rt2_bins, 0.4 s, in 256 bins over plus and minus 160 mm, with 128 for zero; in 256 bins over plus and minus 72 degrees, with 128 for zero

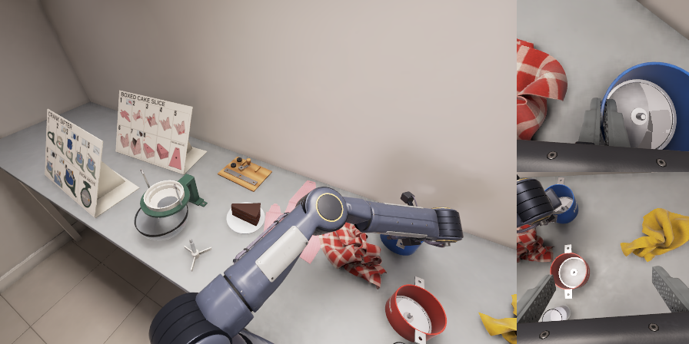R 423 -289 356, 49 9 -87, 18 -98 -1, 110. L 652 -47 58, 37 34 -86, 67 -74 0, 5. Base. Head 35 42. Camera 42 46 723, 61 43 -67, 57 -82 0

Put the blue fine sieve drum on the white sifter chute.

0 128 128 128 128 128 128 1 126 132 157 128 128 124 254 128 128 128 128 128
